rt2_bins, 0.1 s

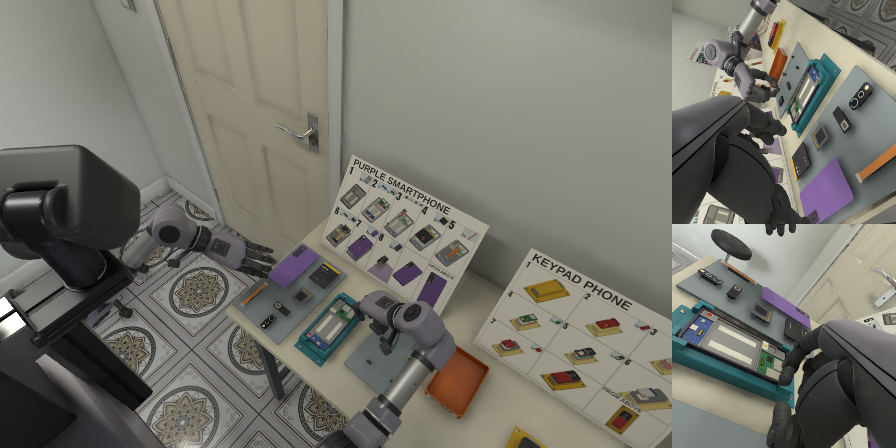R 565 -132 63, 1 14 -99, 20 97 14, 6, tips 15 31 108, 22 62 110, 5 43 74, -11 40 67, -27 37 60. L 469 190 143, 57 -1 -82, -10 99 -8, 96, tips 15 12 123, 26 -105 124, 5 -106 125, -16 -106 122, -40 -102 103. Base. Camera 142 -369 1021, 50 41 -76, 64 -77 1

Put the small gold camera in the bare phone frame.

0 129 112 126 126 128 127 238 128 128 128 128 128 128 128 128 128 128 128 128 128 128 128 128 128 128 128 128 128 0 128 128 128 128 128 128 128 128 128 128 128 128 128 128 128 128 128 128
